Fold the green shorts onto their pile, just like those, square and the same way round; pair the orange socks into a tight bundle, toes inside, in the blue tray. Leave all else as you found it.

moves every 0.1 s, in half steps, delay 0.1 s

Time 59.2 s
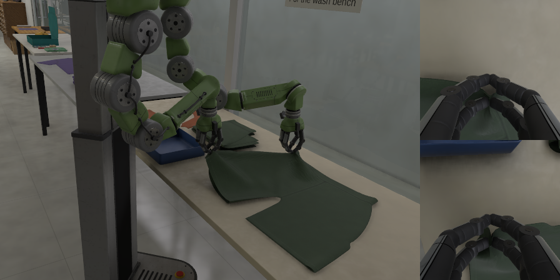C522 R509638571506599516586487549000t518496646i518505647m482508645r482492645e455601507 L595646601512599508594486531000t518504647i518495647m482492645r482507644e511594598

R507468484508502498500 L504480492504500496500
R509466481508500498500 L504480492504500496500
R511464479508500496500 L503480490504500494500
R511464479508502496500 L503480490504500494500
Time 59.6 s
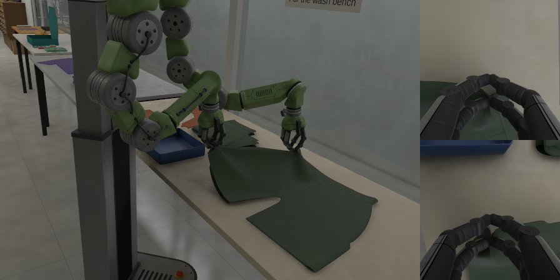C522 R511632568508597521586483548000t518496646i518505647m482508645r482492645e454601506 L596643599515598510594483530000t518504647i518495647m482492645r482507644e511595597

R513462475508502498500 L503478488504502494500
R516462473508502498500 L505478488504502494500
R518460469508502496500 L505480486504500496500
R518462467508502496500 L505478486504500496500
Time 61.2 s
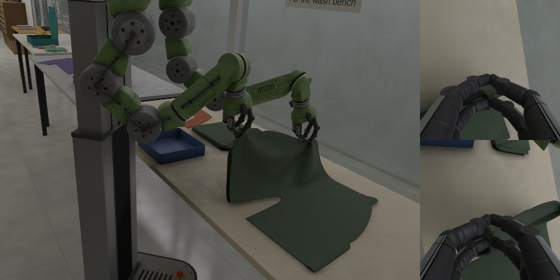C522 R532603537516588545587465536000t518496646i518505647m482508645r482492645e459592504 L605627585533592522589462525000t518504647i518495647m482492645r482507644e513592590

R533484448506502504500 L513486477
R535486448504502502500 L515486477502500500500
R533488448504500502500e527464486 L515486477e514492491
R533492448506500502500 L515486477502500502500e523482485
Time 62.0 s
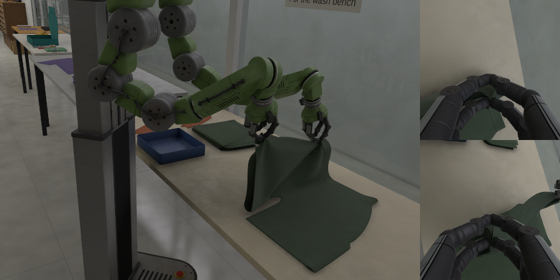C522 R546599516513584553588466533000t518496646i518505647m482508645r482492645e472580498 L612622576532592524590462524000t518504647i518495647m482492645r482507644e521586584

R525502454504502502500 L511490479502500502500
R523502457504500502500 L511492481
R522502461504500502500 L511494483
R520504463504502502500 L509496483500500500500
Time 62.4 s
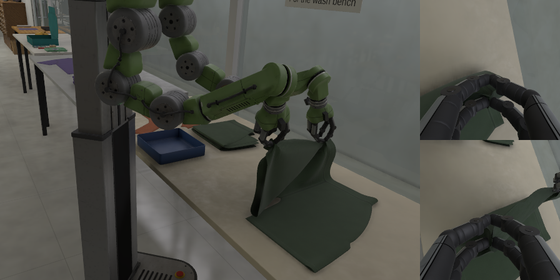C522 R552599506511582556589466531000t518496646i518505647m482508645r482492645e479577494 L615620571531592525590463523000t518504647i518495647m482492645r482507644e525582581

R518506465504502502500 L509494485
R516506469 L507496486
R514506471502500500500 L507496488500500500500
R511504477502500500500 L505498490
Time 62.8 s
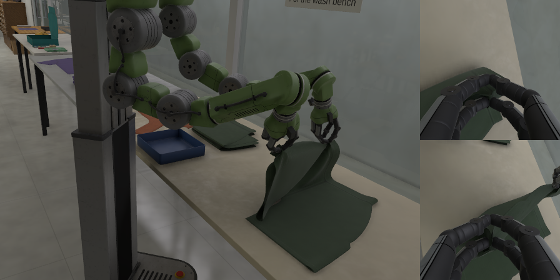C522 R558601498510580559590467529000t518496646i518505647m482508645r482492645e484575490 L617620567531592525590463523000t518504647i518495647m482492645r482507644e528580579

R505502486502502500500
hold
L498496502500500500500
hold
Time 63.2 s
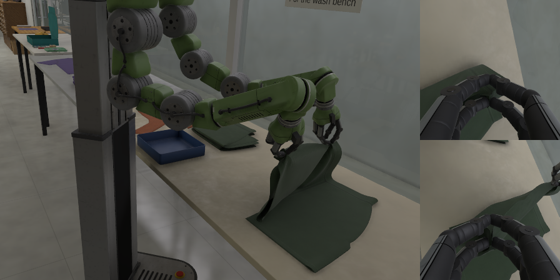C522 R560602494510579561590467528000t518496646i518505647m482508645r482492645e486575487 L618620565530592526590464523000t518504647i518495647m482492645r482507644e529578578

hold
hold
hold
hold
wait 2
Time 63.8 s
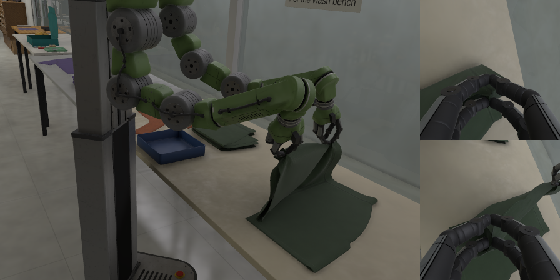C522 R560601494510579560590467528000t518496646i518505647m482508645r482492645e486575488 L618619566530592526590464523000t518504647i518495647m482492645r482507644e529578577

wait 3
R496498502 L496498504
R496498504 B501499500
R494498504 L494498506 B502498500
R494498504 L494500506 B502498500
R494498504 L494500506 B502497500
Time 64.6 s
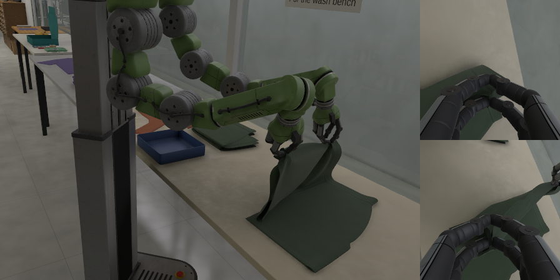C522 R560601495510579560590467528000t518496646i518505647m482508645r482492645e486575487 L618619566530592525590464523000t518504647i518495647m482492645r482507644e529579577

R492498508 L494500508 B503497500
R490498509 L493498510 B504497500
R490498509 L491498511 B504497500
R491498511 L493498512 B504495500
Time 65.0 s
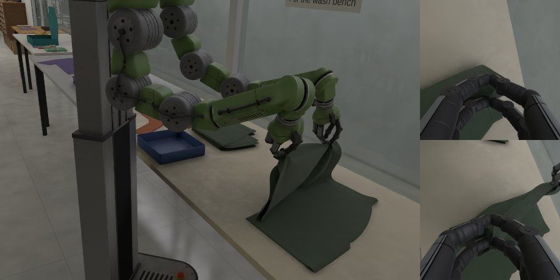C522 R559601495510579560590467528000t518496646i518505647m482508645r482492645e486576487 L618620566530592526590464523000t518504647i518495647m482492645r482507644e529580577

R491498513 L491498513 B505495500
R489498513 L489498513 B506495500
R489498513 L489498513 B506495500
R489498515 L489500517 B506494500
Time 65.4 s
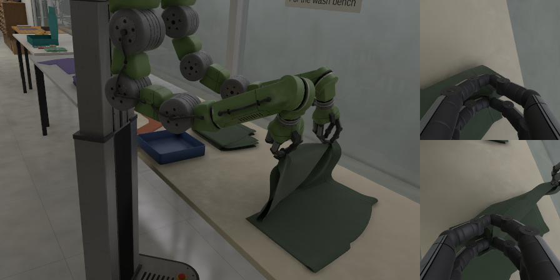C522 R559601495510579560590466528000t518496646i518505647m482508645r482492645e486577486 L618619566530592526590464523000t518504647i518495647m482492645r482507644e529581576

R489498517 L489498517 B506493500
R485498517 L487498519 B507493500
R485498515 L485498519 B507493500
R485498517 L485498519 B508493500
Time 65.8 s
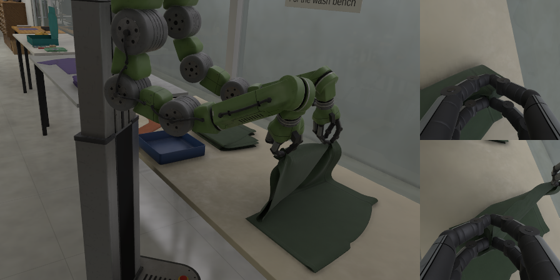C522 R559601495510579560590467528000t518496646i518505647m482508645r482492645e485578484 L618620566530592525590464523000t518504647i518495647m482492645r482507644e529583574

R485498519 L487500519 B508492500
R485498521 L485500521 B509492500
R485500521 L485498523 B509491500
R483498521 L483498523 B510491500
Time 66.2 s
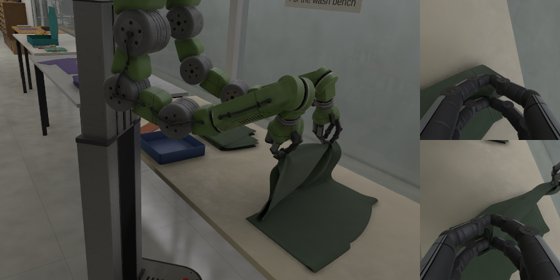C522 R559601495510579560590467528000t518496646i518505647m482508645r482492645e485579482 L618620566530592525590464523000t518504647i518495647m482492645r482507644e529585573

R481498521 L483498523 B510491500
R481498523 L483498523 B510491500
R481500525 L483500525 B510490500
R481500525 L481500525 B510489500
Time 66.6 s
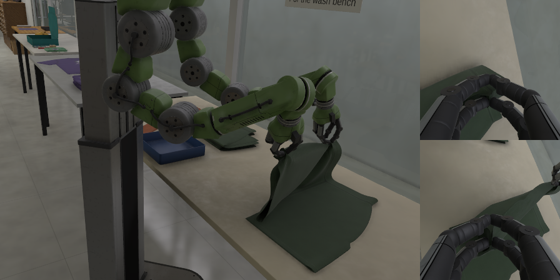C522 R560601495510579560590467528000t518496646i518505647m482508645r482492645e485581480 L618619566530592525590464523000t518504647i518495647m482492645r482507644e529587571

R481498525 L481498525 B511489500
R481498525 L481498525 B511489500
R481498525 L482498527 B512489500
R479498525 L482498529 B512489500
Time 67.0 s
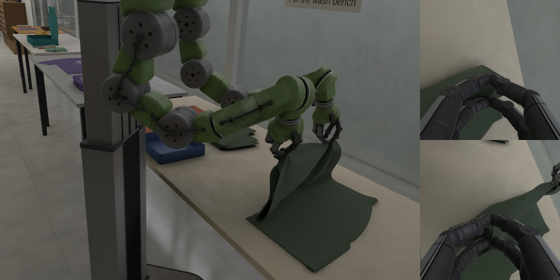C522 R559601495510579560590467528000t518496646i518505647m482508645r482492645e486584476 L618619566530592525590464523000t518504647i518495647m482492645r482507644e529589568

R478498527 L480498529 B512489500
R480498527 L480500527 B511489500
R478498529 L478498529 B512488500
R478498527 L478498529 B512488500
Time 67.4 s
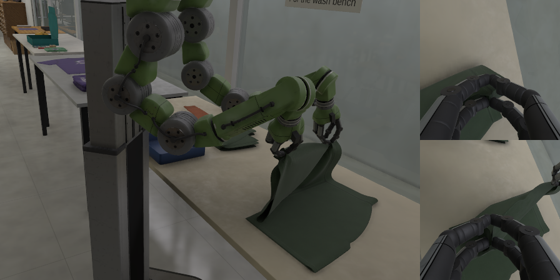C522 R560601495510579560590467528000t518496646i518505647m482508645r482492645e486586473 L619620566530592525590464523000t518504647i518495647m482492645r482507644e529591565

R478498527 L480500529 B513488500
R480500527 L480500529 B513488500
R480498529 L480498529 B513487500
R480500529 L480500529 B513487500
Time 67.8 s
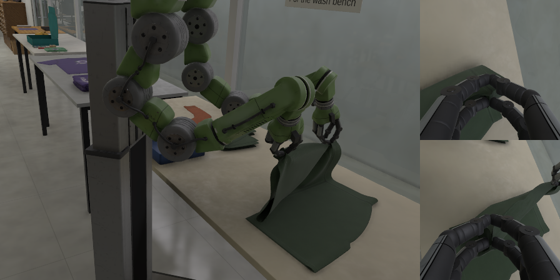C522 R560601495510579560590466528000t518496646i518505647m482508645r482492645e486589468 L618619566531592525590464523000t518504647i518495647m482492645r482507644e529592561

R476498529 L478498529 B513488500
R476498529 L478498529 B513488500
R478498531 L478498531 B513487500
R478500529 L478498531 B513487500
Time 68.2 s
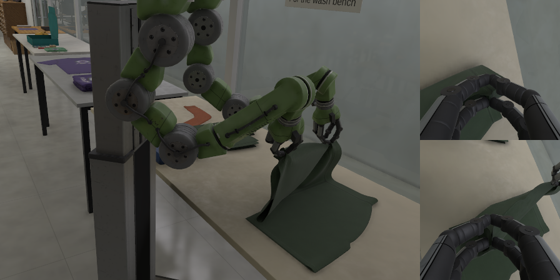C522 R560601495510579560590467528000t518496646i518505647m482508645r482492645e487592463 L618619566530592526590464523000t518504647i518495647m482492645r482507644e529594557

R478500527 L478500529 B513487500
R478498529 L478500529 B513488500
R478498529 L478498531 B513488500
R478498529 L480498531 B513488500
